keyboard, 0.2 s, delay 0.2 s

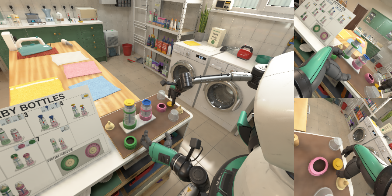R 180 508 650, -1 100 0, -2 0 100, 58, tips 14 10 124, 24 83 126, 7 83 125, -10 40 66, -21 39 60. L 67 462 354, -2 34 94, 100 0 2, 70, tips 15 -4 125, 24 -89 126, 6 -90 126, -10 -40 66, -21 -39 60. Base. Camera 1420, 4 61 79, 100 -6 0

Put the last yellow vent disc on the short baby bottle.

R> f9
